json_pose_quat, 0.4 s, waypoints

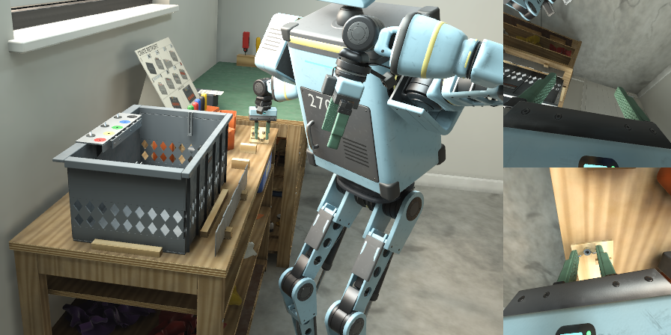R -187 -670 31, -1 1 -100, 83 -55 -1, 33. L 367 249 383, 16 -13 -98, 62 78 0, 110. Base. Camera 1143 991 703, -57 -74 -36, -80 60 5
{"right": {"position": [-0.187, -0.670, 0.031], "rotation": [0.004, -0.881, -0.474, 0.001], "gripper": 0.033}, "left": {"position": [0.367, 0.249, 0.383], "rotation": [0.098, 0.328, 0.939, -0.033], "gripper": 0.110}, "base": [0.000, 0.000, 0.000]}

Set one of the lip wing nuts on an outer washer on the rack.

{"right": {"position": [-0.057, -0.673, 0.118], "rotation": [-0.030, -0.880, -0.473, 0.025], "gripper": 0.020}}
